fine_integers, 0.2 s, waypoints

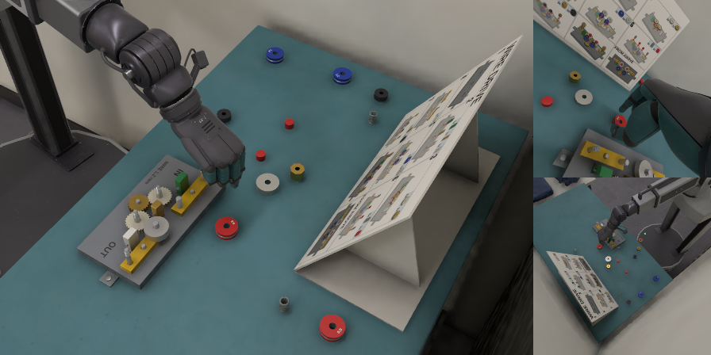R 726 37 85, 1 1 -100, 100 7 1, 11, tips 15 26 122, 15 68 123, 6 36 87, -9 32 79, -18 32 69. Base. Camera 1211 -422 890, -41 48 -77, 75 66 1
72586,3703,8474,21359,23010,156,1114,1469,2626,12161,1492,6834,12255,581,3645,8732,-919,3154,7873,-1770,3191,6945,0,0,0

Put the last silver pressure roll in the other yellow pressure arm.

73530,6547,8796,21355,23013,143,2571,1468,1519,12161,1491,8002,12255,573,3633,8729,-922,3137,7817,-1754,3224,7035,-3,17,0
